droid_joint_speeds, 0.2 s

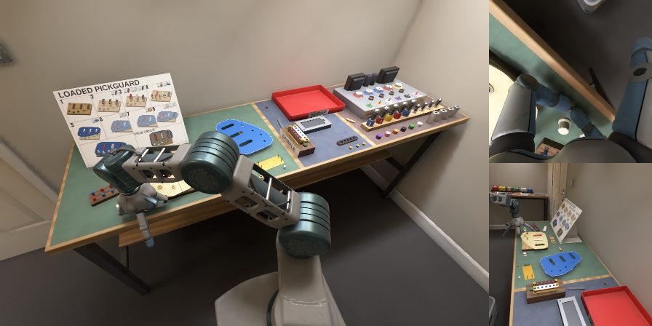R joints 17 -81 45 71 11 60 -43, 472 386 -7, 11 2 -99, -13 99 0, 6, tips 0 -12 127, 122 0 139, 0 13 127, -122 0 139. Torso joints 475. Base. Head -13 47. Camera 18 145 647, 67 -16 -73, -23 -97 0

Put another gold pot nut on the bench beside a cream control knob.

[0.01, -0.01, 0.01, 0.02, -0.01, -0.03, 0.01, 1.00, 0.000, 0.000, 0.000, 0.000, 0.000, 0.000, 0.000, 0.000, 0.000, 0.000, 0.000, 0.000, 0.000, 0.000, 0.000, 0.00, 0.00, 0.00]
